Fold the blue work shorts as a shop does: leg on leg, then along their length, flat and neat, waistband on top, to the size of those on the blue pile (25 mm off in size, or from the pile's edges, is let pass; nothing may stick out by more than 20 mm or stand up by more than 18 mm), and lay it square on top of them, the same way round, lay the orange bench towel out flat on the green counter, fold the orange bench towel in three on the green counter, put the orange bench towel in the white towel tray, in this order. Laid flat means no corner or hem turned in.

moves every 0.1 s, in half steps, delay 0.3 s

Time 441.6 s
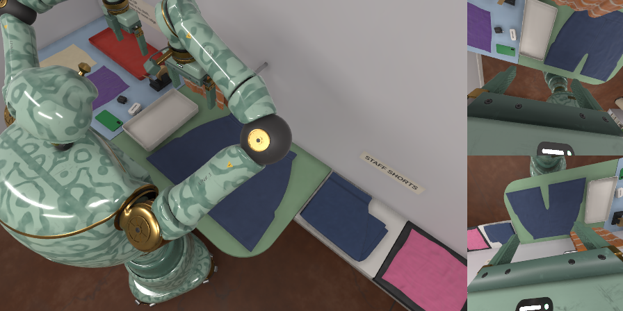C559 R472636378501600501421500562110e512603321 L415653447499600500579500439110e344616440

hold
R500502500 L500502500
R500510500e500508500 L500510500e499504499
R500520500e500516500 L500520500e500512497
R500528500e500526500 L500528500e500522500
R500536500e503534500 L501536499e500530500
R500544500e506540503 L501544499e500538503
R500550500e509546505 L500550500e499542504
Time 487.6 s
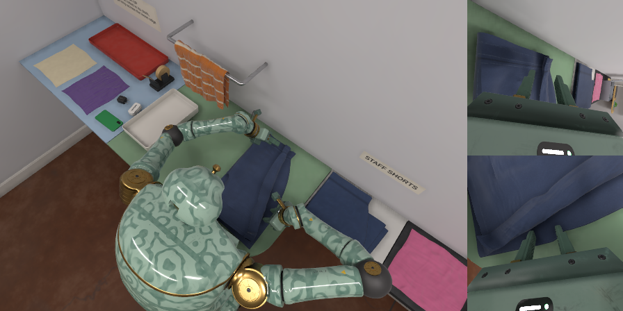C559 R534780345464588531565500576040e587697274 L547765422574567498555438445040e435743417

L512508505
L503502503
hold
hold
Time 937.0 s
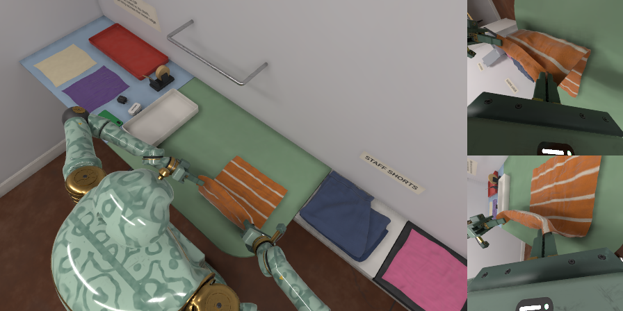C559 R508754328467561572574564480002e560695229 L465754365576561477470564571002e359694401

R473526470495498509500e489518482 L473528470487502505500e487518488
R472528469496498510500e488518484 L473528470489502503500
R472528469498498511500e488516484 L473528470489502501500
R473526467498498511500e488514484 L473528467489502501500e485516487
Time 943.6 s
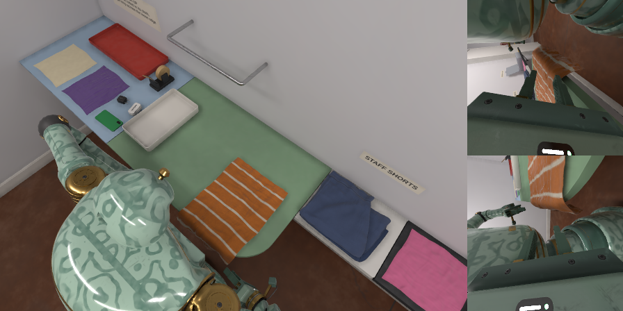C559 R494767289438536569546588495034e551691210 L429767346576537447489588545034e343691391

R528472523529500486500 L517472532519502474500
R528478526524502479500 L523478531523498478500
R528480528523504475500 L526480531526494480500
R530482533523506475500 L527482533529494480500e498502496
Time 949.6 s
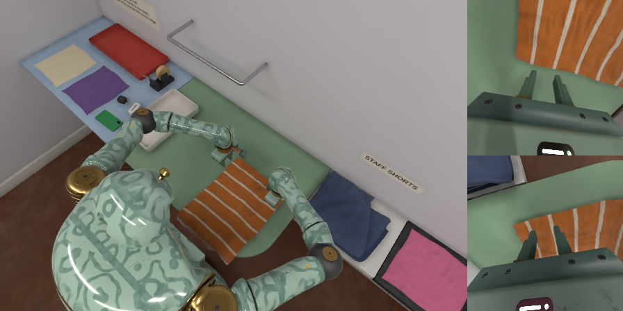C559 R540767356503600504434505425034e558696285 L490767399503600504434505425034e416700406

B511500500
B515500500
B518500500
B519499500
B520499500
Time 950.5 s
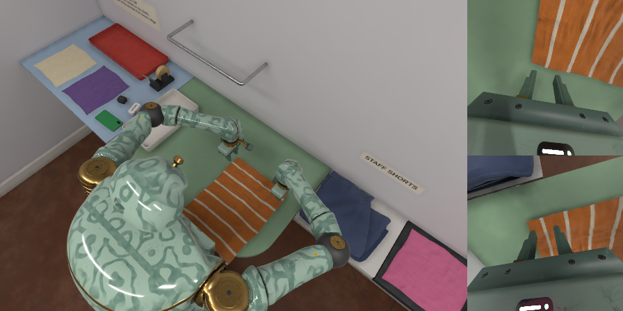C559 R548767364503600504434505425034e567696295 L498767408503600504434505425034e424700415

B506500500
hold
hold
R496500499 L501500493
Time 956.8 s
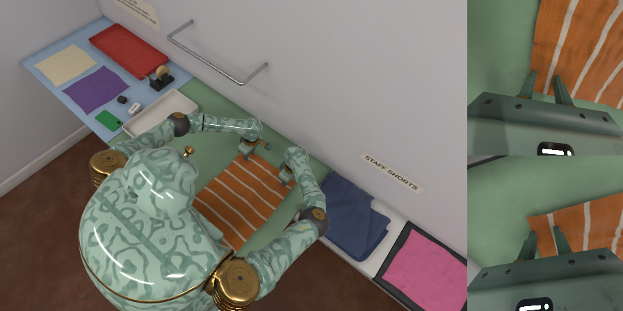C559 R556781385500600500434500425034e556706316 L516782416500600500434500425034e446709408

R514502518 L514504518
R514502518 L514502518
R513502515 L511502515
R510502512 L509504511499500499500
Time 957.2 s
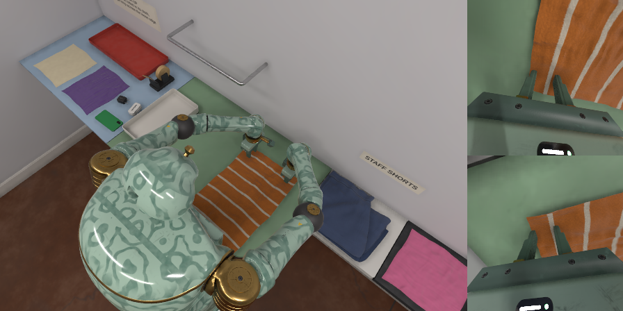C559 R560781389500600500434500425034e552707320 L519782420500600500434500425034e451709404

R508502510 L506502508
L503502506
R500502503
hold
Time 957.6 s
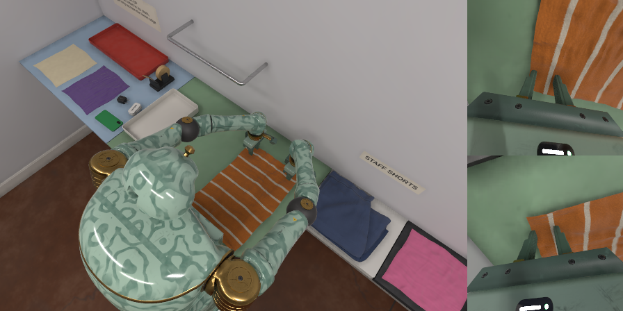C559 R562781392500600500434500425034e548707324 L522782423500600500434500425034e455708402

hold
L500502500
hold
hold
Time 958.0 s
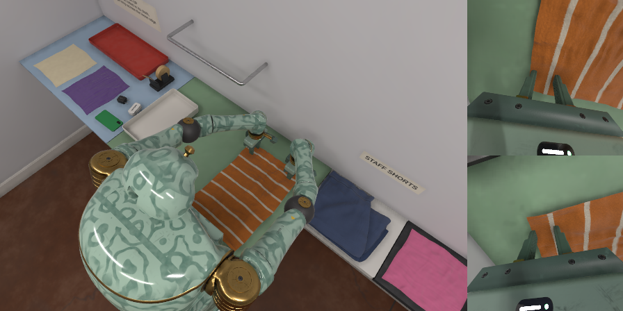C559 R562781393500600500434500425034e548707324 L522782424500600500434500425034e455708401

R500496500 L500496500
R500488497 L499486499503500500500
R500476497501500499500 L497474500
R498466496503500497500 L494466500504502498500
R501462493506500497500 L493460499504502496500
R500460492506500497500 L492456500504500496500
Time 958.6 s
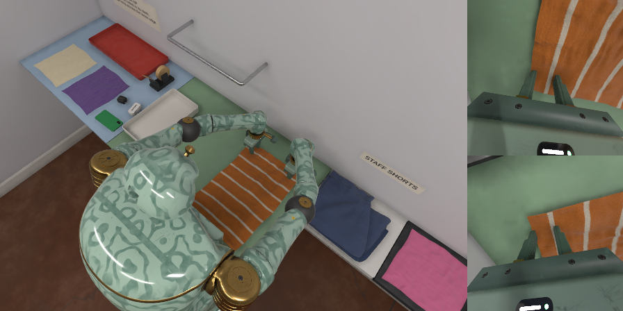C559 R563780392500600500434500425034e550705323 L522780424500600501434501425034e453707403

R502458489505500494500 L489456503507500495500
R504458484507500493500 L485456505508500494500
R506460481508500494500 L479458508507500493500
R509460478508500494500 L476460511507500493500
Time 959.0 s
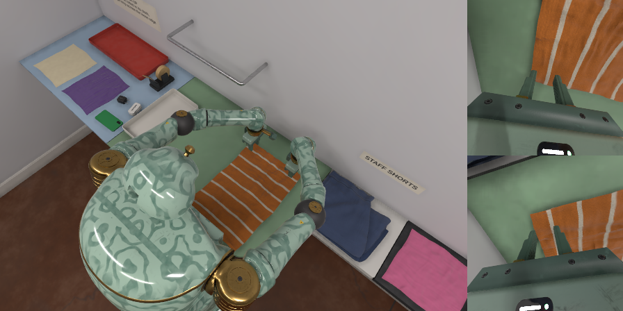C559 R563771391504600504434505425034e557701317 L521771424503600504434505425034e447703409

R510466477507500495500 L475466510507500495500
R512470478504500496500 L476470508507500495500
R509478484503500497500 L482478508504500496500
R505486488503500497500 L486486506503500497500
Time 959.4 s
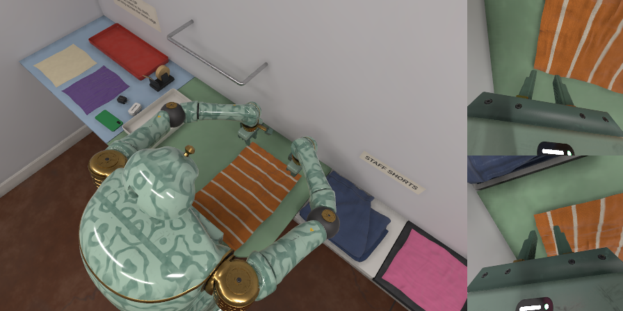C559 R564763387509599510435514426034e564697309 L516763426509599510434513426034e438700415

R503492494
L499496499
L500498500
R499500499
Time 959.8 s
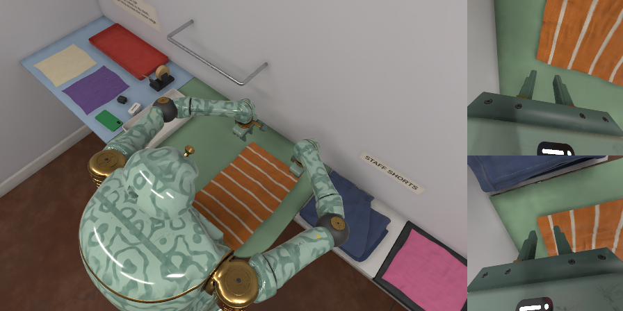C559 R566759384511599513435517426034e567695305 L513759428511598513435517426034e433698418

hold
hold
hold
hold
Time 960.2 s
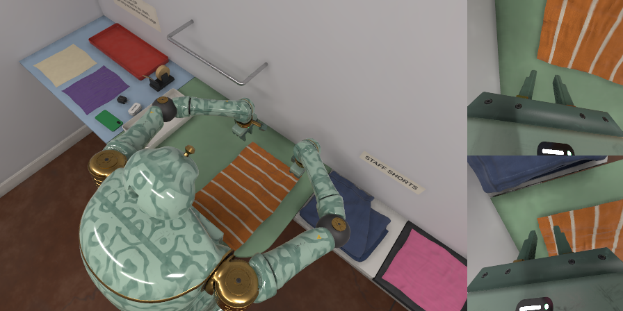C559 R566759384511599513435517426034e567695305 L513758428511599513435517426034e433698418

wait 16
R501504501499500501496 L501504501499500501496
R503510506497500503500 L504512501497500503500
R505520510496500504500 L509520502496500504500
R506526511496500504500 L510526504493500505500
R506532514493500505500 L512532505492500506500
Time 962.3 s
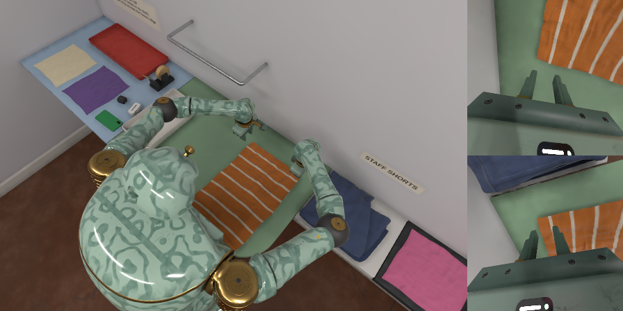C559 R567760385510599512435515426030e566696306 L513760428510599512434516426030e435699417

R506534514492500506500 L512536505492500506500
R505536513493500507500 L510538504492500506500
R505538510493500507500 L510538504493500507500
R505538507493500505500 L507540501495500506500
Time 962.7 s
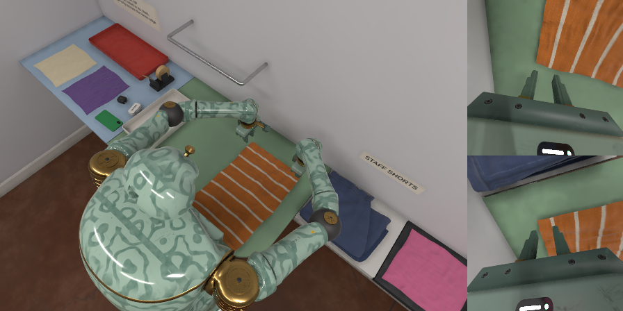C559 R568767388506600506434508425030e561700312 L516767429505600506434508425030e441702413

R503538506494500503500 L506540500496500504500
R502534504 L504536501497500503500
R500528503499500501500 L503532500
R501522501 L503524500499500501500
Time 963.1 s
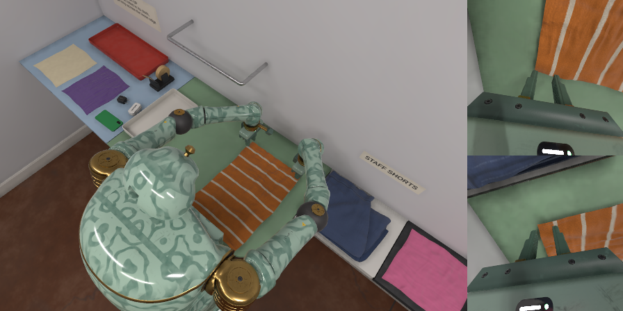C559 R569776389501600501434501425030e554704319 L518776430501600501434501425030e449706407

R499514501 L500516500
R500508500500500500500
hold
hold
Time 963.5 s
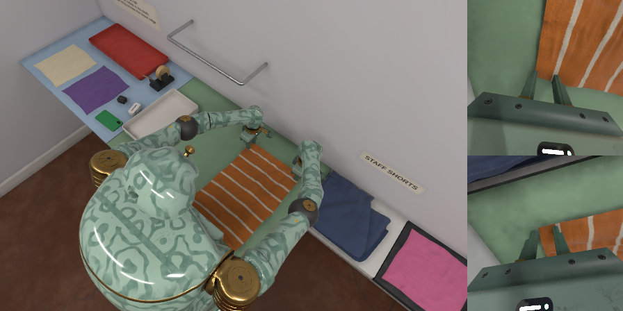C559 R569781390500600500434500425030e550707322 L518781430499600500434499425030e453708403

hold
hold
hold
L500500500
R499502499 L500504500
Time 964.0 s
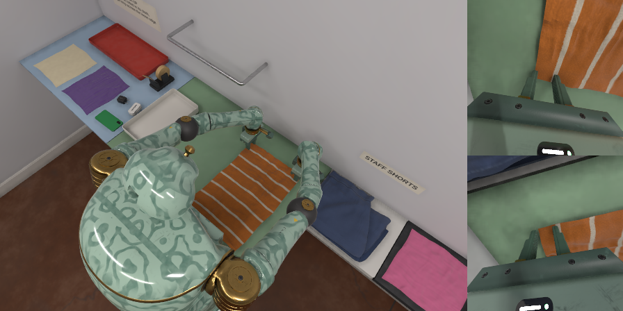C559 R569781390500600500434500425030e550707323 L518781430499600500434500425030e453708403

R499504499
R500506500 L499506499
R500506500
hold
